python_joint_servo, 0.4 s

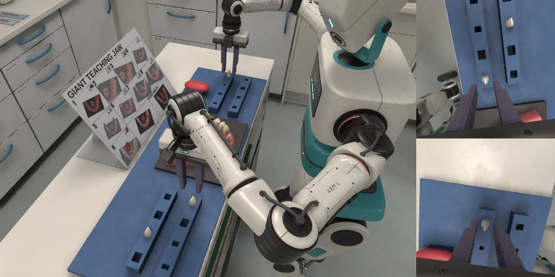R joints 97 67 -88 108 95 -97 -41, 425 -337 75, 0 0 -100, -99 13 0, 32. L joints 101 59 -84 105 100 -103 -50, 434 297 127, 0 0 -100, 99 -13 0, 32. Torso joints 353. Base. Camera 298 786 799, 13 -70 -70, -98 -19 0
right.servo_j([1.690, 1.167, -1.536, 1.880, 1.663, -1.695, -0.719])
right.gripper.move(0.032)
left.servo_j([1.766, 1.032, -1.472, 1.831, 1.741, -1.803, -0.874])
left.gripper.move(0.032)
torso.move(0.353)
base.move(0.000, 0.000, 0.000)

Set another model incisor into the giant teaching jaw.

right.servo_j([1.656, 1.172, -1.548, 1.891, 1.632, -1.659, -0.719])
